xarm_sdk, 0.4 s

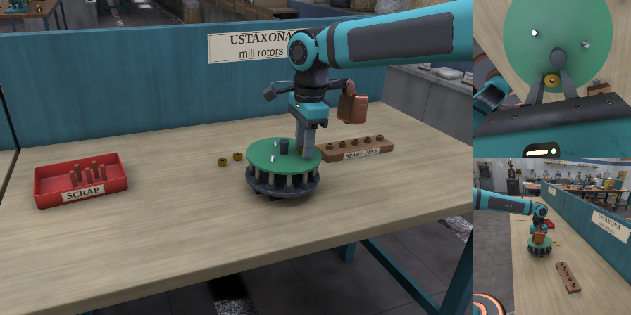R 557 -139 911, 0 0 -100, 78 -62 0, 33. Base. Camera 225 545 1294, 53 -70 -48, -79 -61 0
arm.set_servo_cartesian([557.0, -139.4, 911.0, -179.7, 0.0, 51.7])
arm.set_gripper_position(252)
base.move(0.0, 0.0, 0.0)

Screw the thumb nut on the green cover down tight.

arm.set_servo_cartesian([556.6, -138.7, 911.9, -180.1, -0.1, 113.2])
base.move(-0.1, -0.1, 0.0)
